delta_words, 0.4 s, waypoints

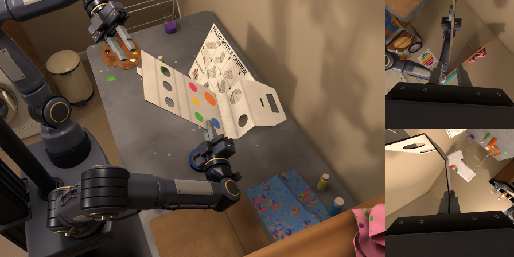R -14 795 605, -14 0 99, -73 67 -10, 1. L -220 588 706, 50 43 -75, 73 -68 10, 30. Base. Camera 1250, -6 80 60, 100 8 0

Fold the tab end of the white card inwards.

R right 3 near 1 tipleft 1 close 1 L right 30 down 19 near 50 tipaway 0 close 30
